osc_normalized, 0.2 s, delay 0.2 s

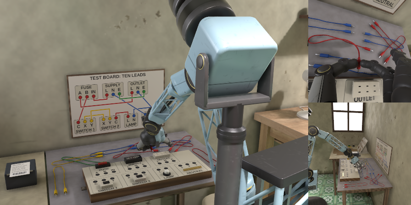R 735 -86 890, 60 -30 -74, -18 -95 24, 4, tips 0 -17 158, 30 96 176, 0 11 160, -30 96 176. Camera -469 645 1519, 82 -51 -27, -53 -85 0

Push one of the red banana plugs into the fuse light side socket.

[-0.033, 0.000, -0.040, -0.004, 0.014, 0.000, 1.00, 0.000, -0.008, 0.011, 0.000, 0.000, 0.000, 0.000, 0.031, 0.025, 0.000, 0.000, 0.000]
